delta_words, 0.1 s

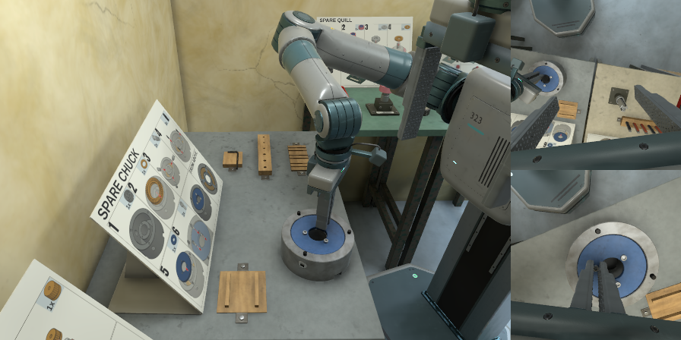R 151 568 575, 1 100 0, -49 0 -87, 9. L 222 234 340, 0 100 0, 32 0 -95, 128. Base. Camera 648, 0 59 80, 100 0 0

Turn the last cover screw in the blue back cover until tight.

R away 1 tipaway 1 cw 39 close 8 L right 0 B500500500
